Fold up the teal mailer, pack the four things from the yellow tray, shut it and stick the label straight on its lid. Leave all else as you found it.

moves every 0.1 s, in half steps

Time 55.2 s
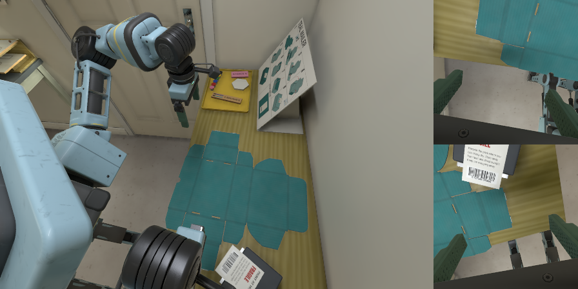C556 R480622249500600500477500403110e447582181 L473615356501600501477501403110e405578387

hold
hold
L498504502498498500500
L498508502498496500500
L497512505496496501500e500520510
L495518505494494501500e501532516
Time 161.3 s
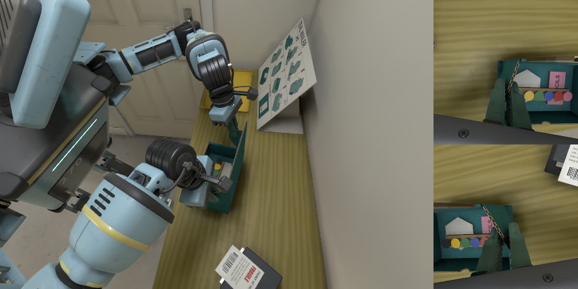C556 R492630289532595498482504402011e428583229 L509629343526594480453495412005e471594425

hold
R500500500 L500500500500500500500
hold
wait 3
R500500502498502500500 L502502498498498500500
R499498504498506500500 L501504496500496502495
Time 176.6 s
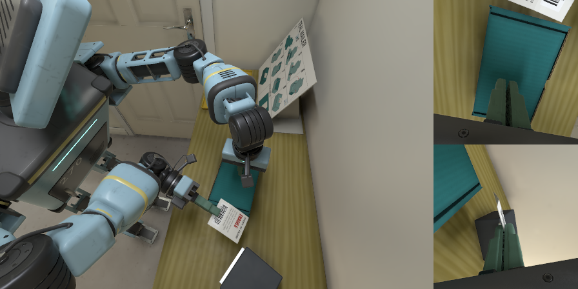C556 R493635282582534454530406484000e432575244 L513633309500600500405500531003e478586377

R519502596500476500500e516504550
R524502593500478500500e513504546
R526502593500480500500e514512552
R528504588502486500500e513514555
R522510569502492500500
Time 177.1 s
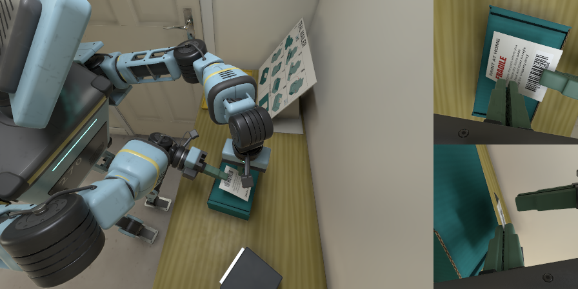C556 R500636307589534469532406489000e436577259 L513633309500600500405500531003e478586377

R513514546
R507508523
hold
hold
hold
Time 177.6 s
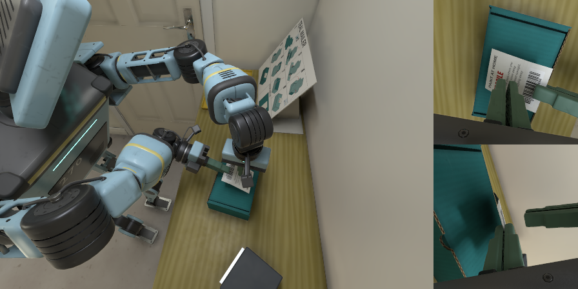C556 R502638311589534470532406489000e437580264 L513633309500600500405500531003e478586377

R498514500500502500500
R498526500e507530505 L500502500
R496532503e507542496 L500512500e502500500
R494530501e506536499 L502524500e502508502
R492526502500502500500 L502536500e503522504
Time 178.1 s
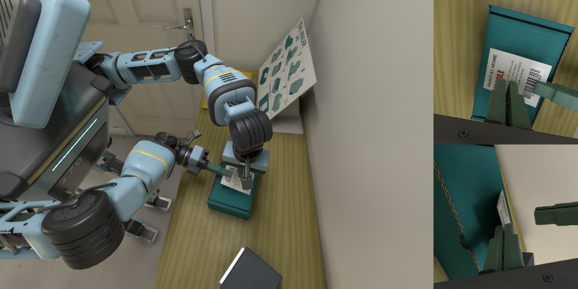C556 R500645312589534469532406489000e439587264 L513637309500600500405500531003e478587377

R495522503 L500546502e505528503
R496516503 L500548502e503524505
R498512500 L502548500
L500544500500502500500
L500532500
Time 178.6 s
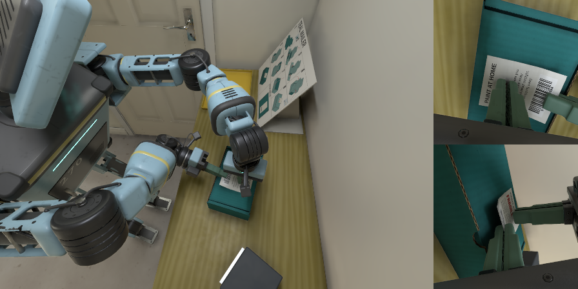C556 R500648312589534468532406489000e439590265 L513649309500600500405500532003e479594378

L500522502
L500516500
hold
hold
hold
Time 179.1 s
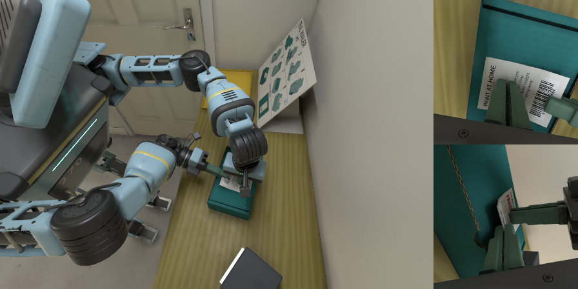C556 R500648312588534468532406489000e439590265 L513651309500600499405500532003e479595378

R500494500500500500514
R498490500
R488488502
R473490507
R459484508
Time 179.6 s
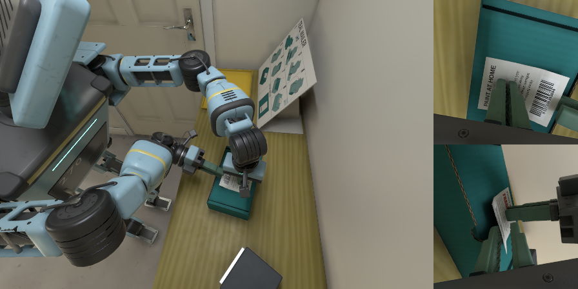C556 R496645313588534469532406489014e439589265 L513651309500600499405500532003e479595378

R455480501500500502536 L500510502
R455472468502500508500 L495492503
R459464435505500517500e481456416 L483474507
R465460415506500521500e470446398 L462470514
R472460410506500521500e460454392 L443482519
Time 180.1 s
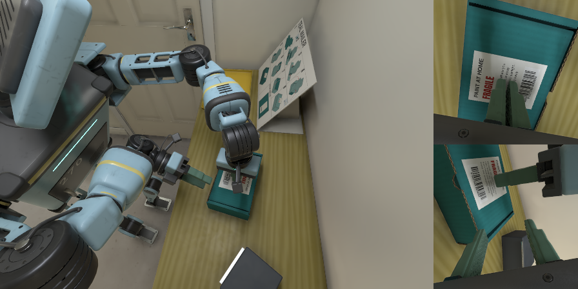C556 R484636299584546471544411485050e435579249 L507646312500600500405500532003e479593382

R478460411508500521500e450458390 L445500521
R482462410508500521500e440464394 L458514514
R484462409506500521500e431466397 L475524509
R483462412506500521500 L490526502
R486468429505500517500 L498522500
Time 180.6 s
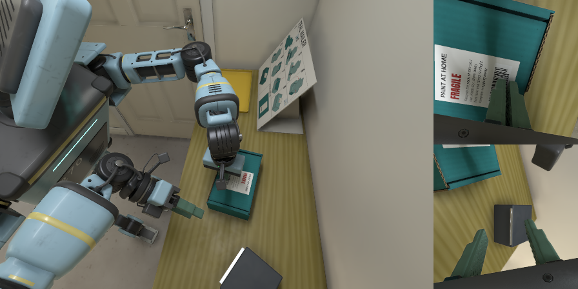C556 R479626275573564475560423479050e418570221 L499651314500600500405500532003e480594388

R490478451504500511500 L500516500
R495490474501500506500
hold
R502500500
R502500500500500500500
hold
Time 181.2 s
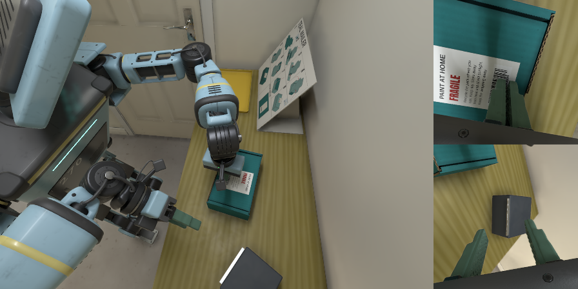C556 R478623270570567476563426479050e412569214 L499651314500600499405501532003e480595389

L500494502e500490498
L500474502e498476500
L503440504
L502422512500500500540
L503430538500498500540
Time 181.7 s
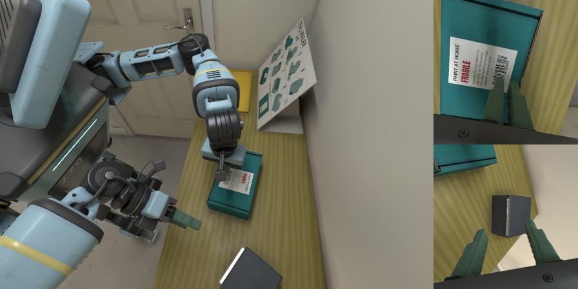C556 R478623270571567476563426479050e412569214 L499638316500600499405500532014e479588390

L505450566500500500540
L508466582500500500538
L507478586e486492576
L507480586e482490575
L507480586e479492571
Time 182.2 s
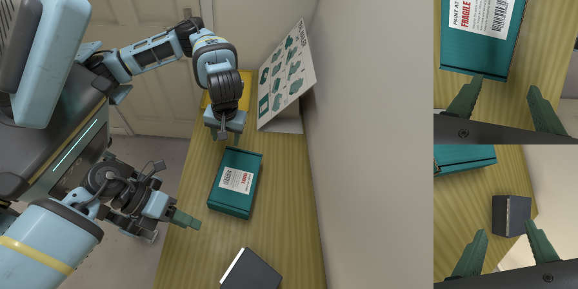C556 R478623270570567476563426479050e412569214 L501630339500600499405501532060e476585409

L507480588
L508482584
L505486568
L503490548
L503494526
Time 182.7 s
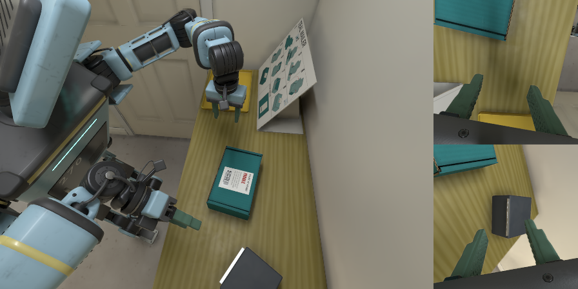C556 R478623270571567476563426479050e412569214 L502626358500600499405500532060e470585425

hold
hold
hold
hold
hold
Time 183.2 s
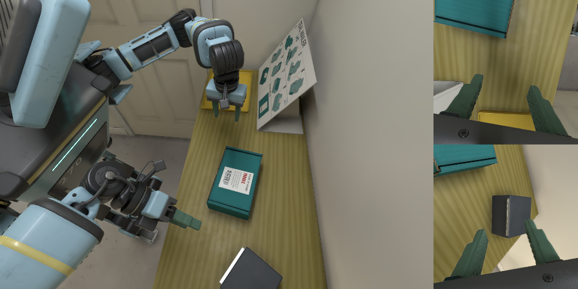C556 R478623270570567476563426479050e412569214 L502626358500600499405500532060e469585426

hold
hold
hold
hold
hold
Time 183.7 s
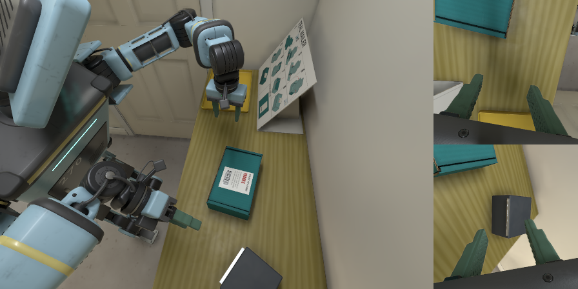C556 R478623270570567476563426479050e412569214 L502626358500600499405500532060e469585426

done
